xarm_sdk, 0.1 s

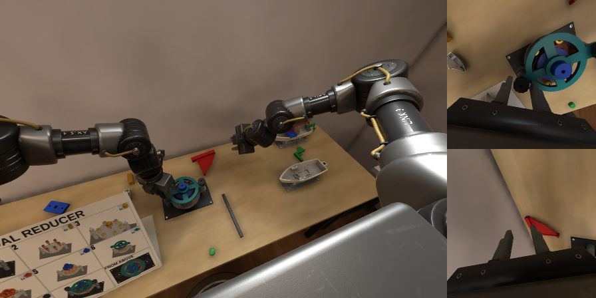R 601 -257 154, 62 16 -77, -78 16 -60, 37. L 495 72 110, 0 0 -100, -63 -77 0, 36. Base. Camera 123 -28 711, 62 -23 -75, -35 -94 0
right.set_servo_cartesian([601.0, -257.2, 154.2, -141.9, 13.3, -91.6])
right.set_gripper_position(285)
left.set_servo_cartesian([494.9, 71.5, 110.0, 179.8, -0.1, -39.2])
left.set_gripper_position(281)
base.move(0.0, 0.0, 0.0)

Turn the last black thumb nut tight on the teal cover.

right.set_servo_cartesian([601.1, -257.2, 154.2, -141.9, 13.3, -91.7])
left.set_servo_cartesian([495.0, 71.4, 109.8, 179.8, -0.1, -7.7])
